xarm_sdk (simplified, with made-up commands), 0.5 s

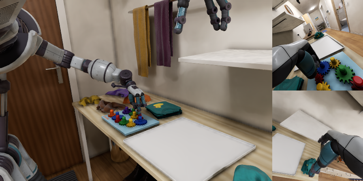R 565 -353 526, 0 0 -100, 100 0 0, 119, tips 21 -14 152, 30 130 154, 6 130 155. L 570 181 87, -3 -34 -94, -22 92 -32, 0, tips 30 -54 100, 26 -60 153, 9 -54 93. Camera 165 -845 518, 35 90 -26, 92 -38 -8
right.set_servo_cartesian([565.1, -352.9, 526.4, 179.9, 0.0, 90.0])
right.set_gripper_position(850)
right.move_thumb(21.3, -13.6, 151.9)
right.move_index(29.9, 129.6, 153.6)
right.move_middle(5.7, 130.3, 154.5)
left.set_servo_cartesian([569.6, 180.6, 86.8, -160.9, -5.6, -168.7])
left.set_gripper_position(0)
left.move_thumb(29.8, -54.4, 99.8)
left.move_index(26.0, -59.5, 153.1)
left.move_middle(8.8, -54.3, 93.1)

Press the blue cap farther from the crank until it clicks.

right.set_servo_cartesian([566.4, -352.2, 524.9, 180.0, 0.0, 90.0])
right.move_thumb(21.2, -13.5, 151.9)
right.move_index(30.0, 129.5, 153.6)
left.set_servo_cartesian([567.6, 178.7, 63.3, -160.8, -5.7, -168.7])
left.move_thumb(29.8, -54.5, 99.7)
left.move_index(24.9, -63.8, 155.2)
left.move_middle(8.9, -54.2, 93.1)
